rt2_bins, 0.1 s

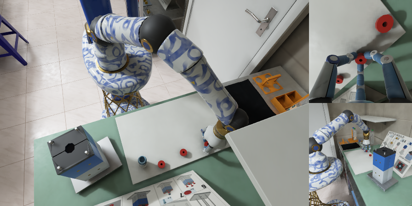R 568 286 845, 0 0 -100, 99 15 0, 21, tips 0 -17 145, 16 9 145, -17 10 146. Base. Camera 671 -16 1535, -46 19 -87, 33 94 3

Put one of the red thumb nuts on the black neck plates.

0 128 128 134 128 122 128 222 128 128 128 128 128 128 128 128 128 128 128 128
